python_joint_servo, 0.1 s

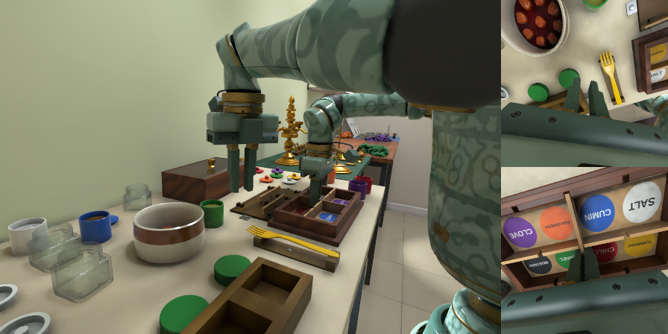R joints 95 27 -96 113 114 -101 -40, 418 -74 33, 0 0 -100, 37 93 0, 4. L joints 102 30 -85 84 130 -118 39, 560 161 135, 0 0 -100, -82 -58 0, 15. Torso joints 274. Base. Camera 464 578 265, 19 -96 -22, -98 -20 3
right.servo_j([1.657, 0.476, -1.673, 1.980, 1.987, -1.770, -0.704])
right.gripper.move(0.004)
left.servo_j([1.772, 0.531, -1.477, 1.471, 2.275, -2.065, 0.683])
left.gripper.move(0.015)
torso.move(0.274)
base.move(0.000, 0.000, 0.000)

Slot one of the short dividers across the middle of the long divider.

right.servo_j([1.651, 0.472, -1.677, 1.979, 1.976, -1.768, -0.700])
right.gripper.move(0.000)
left.servo_j([1.773, 0.531, -1.477, 1.469, 2.276, -2.066, 0.682])
